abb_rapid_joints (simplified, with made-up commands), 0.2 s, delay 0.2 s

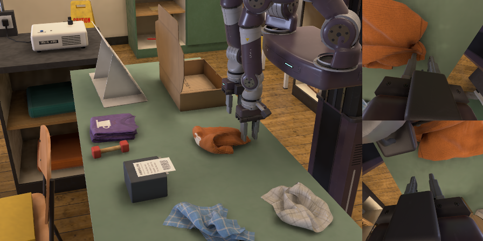R joints -25 34 44 114 2 -13 -66, 265 -96 78, 0 -1 -100, 100 -1 0, 34. L joints -39 37 59 90 -3 -6 -47, 256 28 25, -1 0 -100, -100 -1 1, 32. Torso joints 842. Base. Camera 861 1288 815, -24 -85 -47, -96 27 -1
T_ROB_R: MoveAbsJ [-24.9,34.3,44.3,114.5,2.0,-13.0,-66.3], v10, fine, tool0;
T_ROB_R: g_MoveTo 33.6;
T_ROB_L: MoveAbsJ [-39.1,36.5,59.3,90.2,-3.3,-5.6,-47.0], v10, fine, tool0;
T_ROB_L: g_MoveTo 31.7;
Set_torso [841.8];
Set_base [0.0,0.0,0.0];

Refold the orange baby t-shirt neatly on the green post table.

T_ROB_R: MoveAbsJ [-24.8,34.5,44.3,114.3,2.4,-13.1,-66.9], v10, fine, tool0;
T_ROB_L: MoveAbsJ [-39.3,37.5,59.4,89.5,-3.6,-6.2,-46.5], v20, fine, tool0;
